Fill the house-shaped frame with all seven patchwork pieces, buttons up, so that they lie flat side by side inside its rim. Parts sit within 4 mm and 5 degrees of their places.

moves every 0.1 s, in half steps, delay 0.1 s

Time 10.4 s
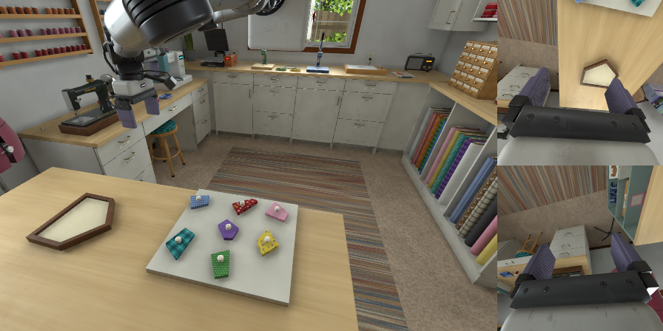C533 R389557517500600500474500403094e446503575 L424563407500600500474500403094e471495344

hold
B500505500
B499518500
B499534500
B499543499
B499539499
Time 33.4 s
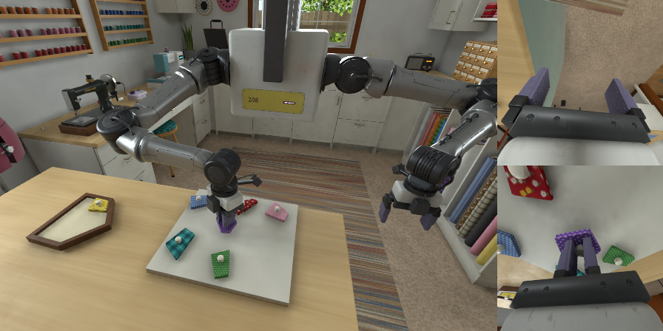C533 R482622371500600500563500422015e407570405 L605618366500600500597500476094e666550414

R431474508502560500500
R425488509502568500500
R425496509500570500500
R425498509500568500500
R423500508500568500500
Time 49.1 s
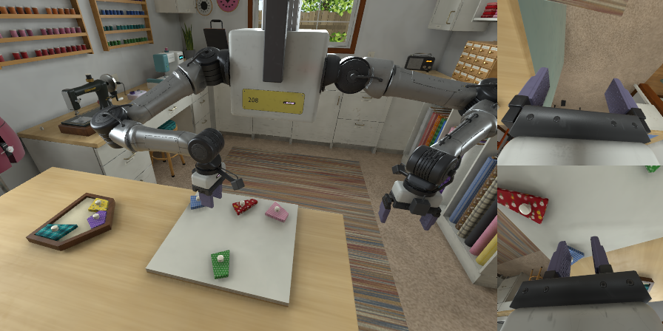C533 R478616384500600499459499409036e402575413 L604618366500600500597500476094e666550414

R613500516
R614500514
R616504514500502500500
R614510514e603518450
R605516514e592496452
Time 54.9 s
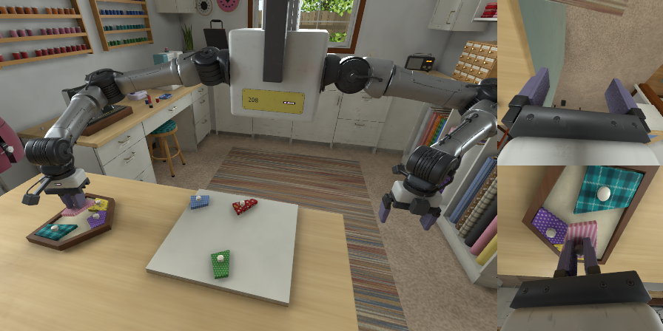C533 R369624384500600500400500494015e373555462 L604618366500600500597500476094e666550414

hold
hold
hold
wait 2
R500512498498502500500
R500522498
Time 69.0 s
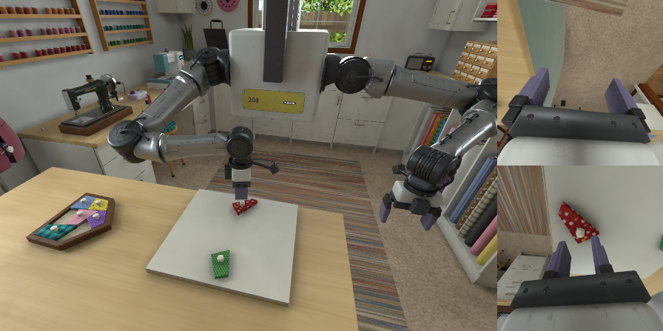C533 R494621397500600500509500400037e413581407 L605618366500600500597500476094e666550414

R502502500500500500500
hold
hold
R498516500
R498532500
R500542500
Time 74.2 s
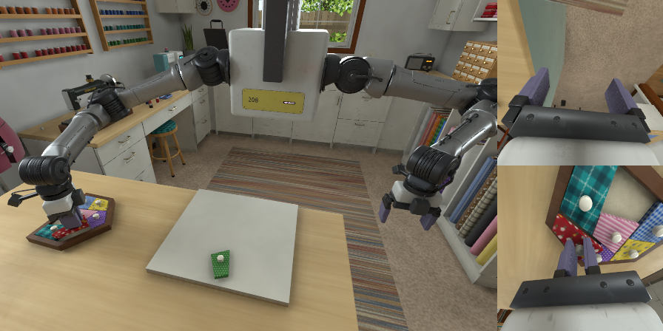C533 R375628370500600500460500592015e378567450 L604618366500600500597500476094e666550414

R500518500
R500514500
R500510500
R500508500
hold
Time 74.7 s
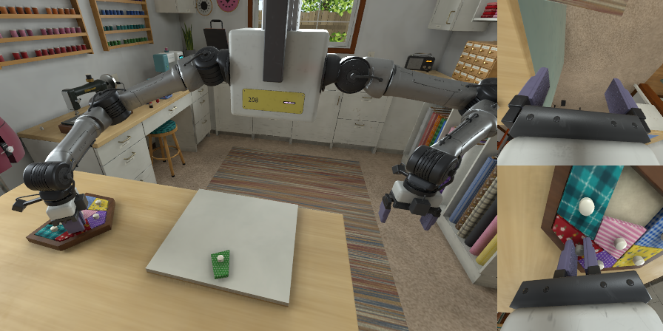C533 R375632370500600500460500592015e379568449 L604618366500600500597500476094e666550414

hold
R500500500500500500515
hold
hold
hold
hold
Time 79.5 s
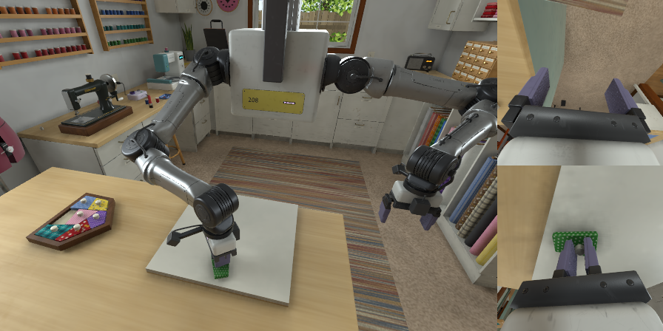C533 R482631344500600499458501591015e424585402 L604618366500600500597500476094e666550414

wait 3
R500488500
R498476500502498500500
R491460502500494500500
R478452506500486500500
R450450516500468500500
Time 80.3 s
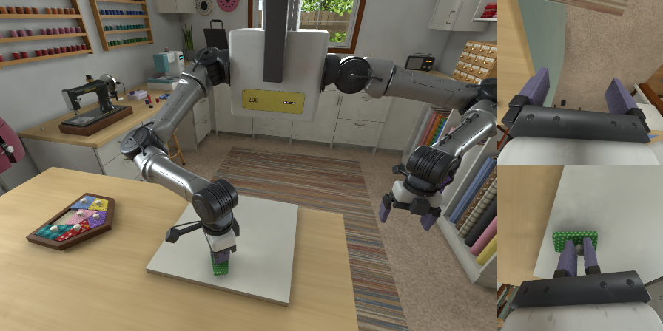C533 R481625344500600499455501589015e421581401 L605618366500600500597500476094e666550414

R421456524502450500500
R400472530502436500500
R391488532502430500500
R389496534500428498500
R391500534500428498500
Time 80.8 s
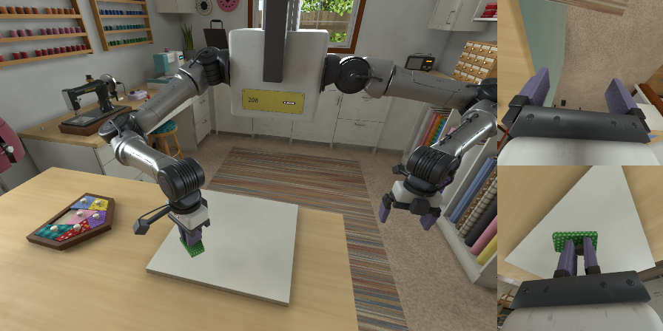C533 R459618351500600500418500557015e401573413 L604618366500600500597500476094e667550414

R388500536500428500500
R389500534500428500500
R389500534500428500500
R389500534500426500500
R389500534500426500500
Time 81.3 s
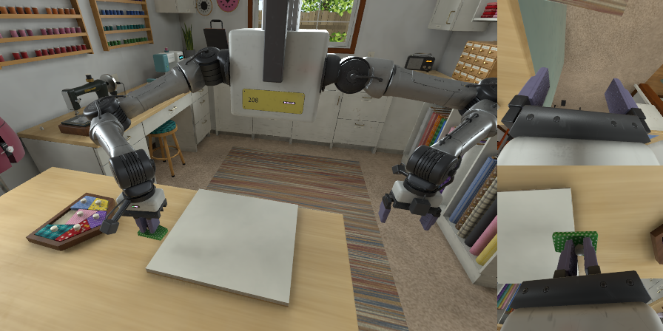C533 R430618360501600500400501496015e385566430 L604618366500600500597500476094e667550414

R389500534500428500500
R389500534500428500500
R389500534500428502500
R389500534500426502500
R391500534500426500500
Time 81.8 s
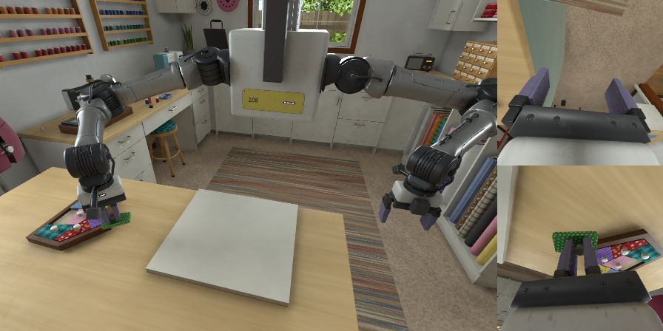C533 R401618368500600500423500436015e377559447 L604618366500600500597500476094e666550414

R389500534500426500500
R389500534500428500500
R391502534500428500500
R393504532500428500500
R402512530500434500500
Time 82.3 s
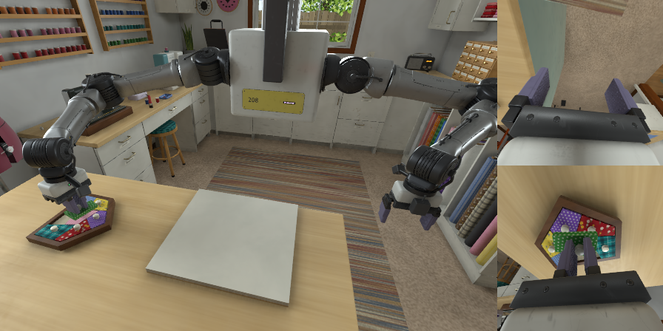C533 R372618376501600500477500403015e373555457 L604618366500600500597500476094e666550414

R419520526500446500500
R445526517500464502500
R470528508500478502500e501500496
R489524502
R498516500
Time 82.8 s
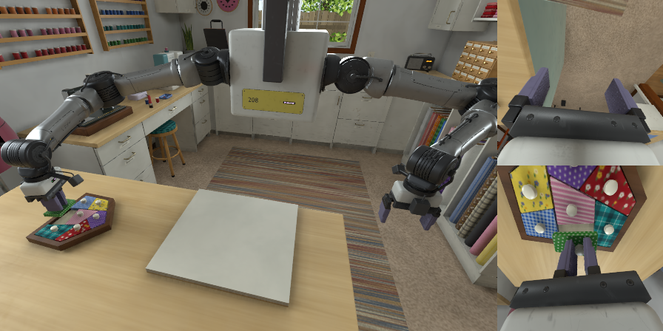C533 R356624381500600500513500401015e373555458 L605618366500600500597500476094e666550414

hold
hold
hold
hold
R498510500
R498522500500498498500
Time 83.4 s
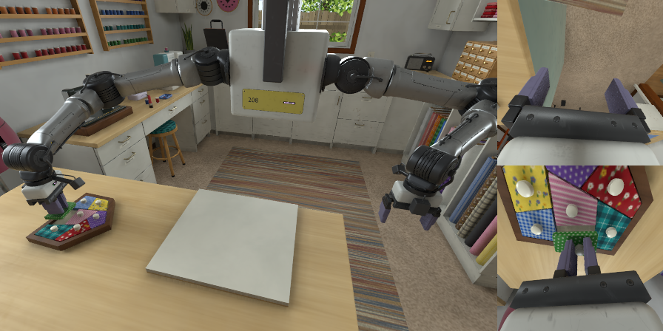C533 R356626381500600500513500401015e373556457 L604618366500600500597500476094e666550414

R500526500
R500522500
R500518500
R500516500
R500512500
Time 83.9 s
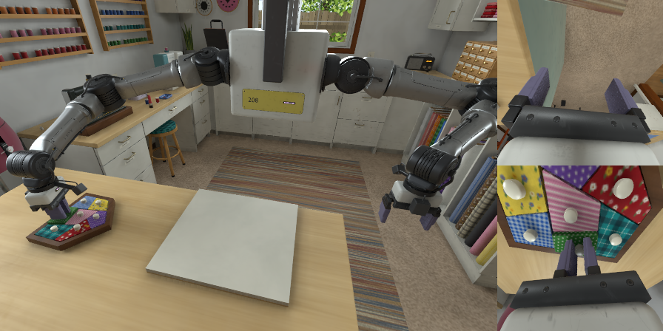C533 R356631381501600500514500401015e374558456 L604618366500600500597500476094e666550414

R500506500
R500502500
hold
hold
R500500500500500500515
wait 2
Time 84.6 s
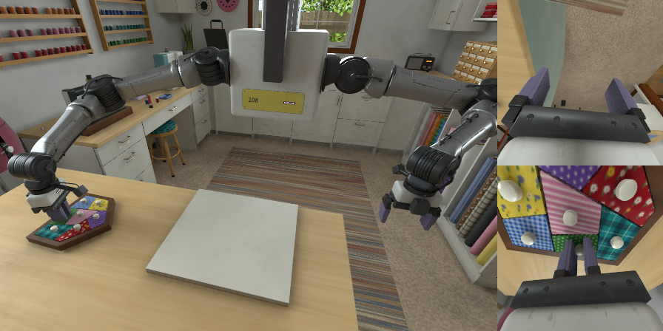C533 R356632381501600500514500401015e374559456 L604618366500600500597500476094e666550414

hold
hold
hold
R500494500
R500482500
R502462500
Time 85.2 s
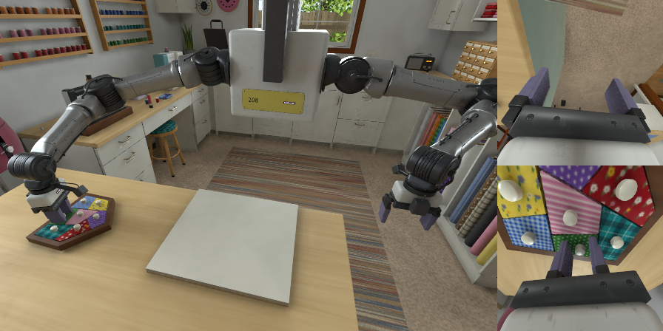C533 R356632381501600500514500401030e374558456 L605618366500600500597500476094e666550414

R508440500
R522424501
R542416503
R560416505500500500540
R573418505500500500540
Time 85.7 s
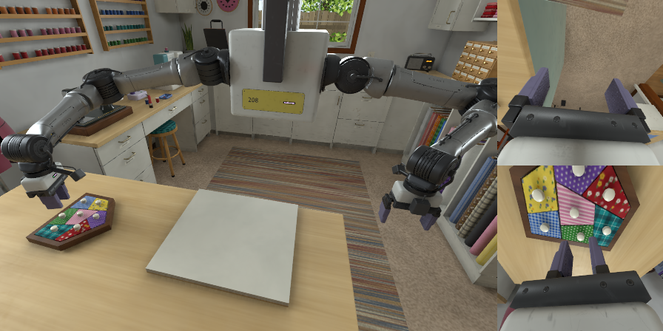C533 R362614382501600500514500401030e372551462 L604618366500600500597500476094e666550414

R577430504500500500540
R577450504500500500540
R573470503500500500540
R562488505500500500540
R546498504502500498535
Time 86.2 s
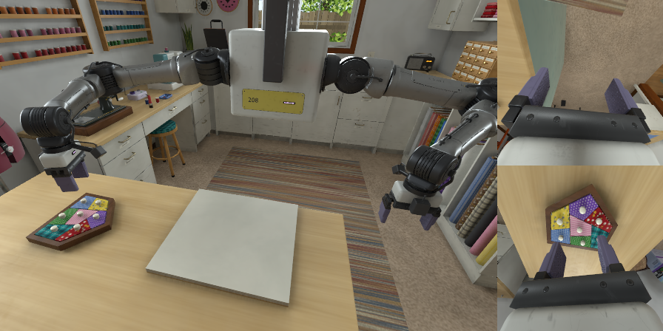C533 R381600383500600499514499401064e371548464 L605618366500600500597500476094e666550414

R526502501
R512500501500500500500
hold
hold
hold
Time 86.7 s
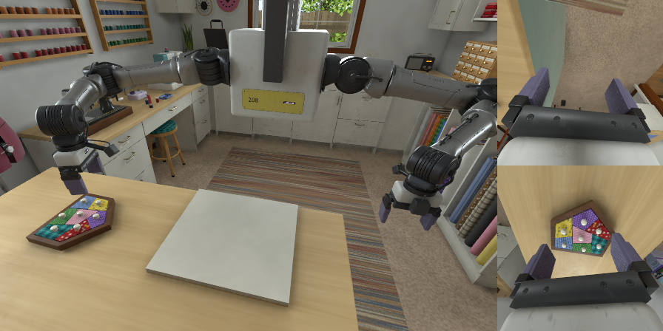C533 R386600384500600500514500401094e371548464 L604618366500600500597500476094e666550414

hold
hold
hold
hold
hold
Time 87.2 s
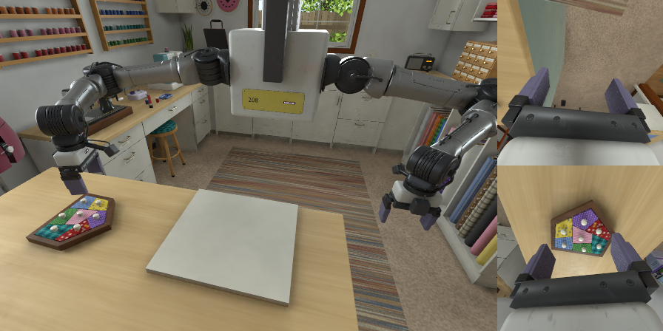C533 R386600383500600500514500401094e371548464 L604618366500600500597500476094e666550414

hold
hold
hold
hold
hold
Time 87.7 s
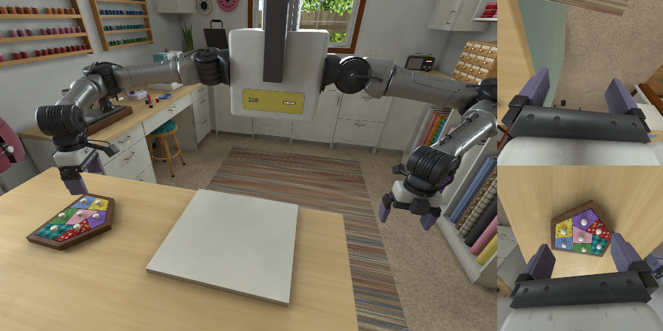C533 R386600383500600500514500401094e371548464 L604618366500600500597500476094e666550414

done
